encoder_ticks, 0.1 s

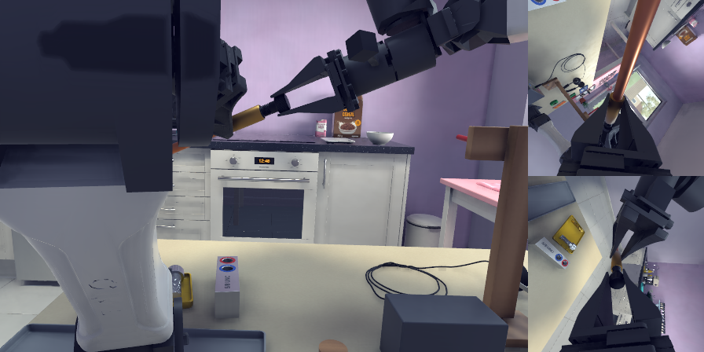R joints 54 12 85 17 71 79, 293 176 295, 25 89 -39, 5 39 92, 23. L joints -15 -40 122 51 37 -91, 320 257 260, 64 -65 -40, 64 17 75, 21. Camera -198 197 288, 98 0 -19, 1 -100 3
2657,2180,3018,2246,2856,2941,23,1874,1589,3435,2624,2468,1015,21

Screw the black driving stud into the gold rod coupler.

2657,2160,3080,2200,2857,3189,13,1874,1589,3435,2625,2468,1008,11
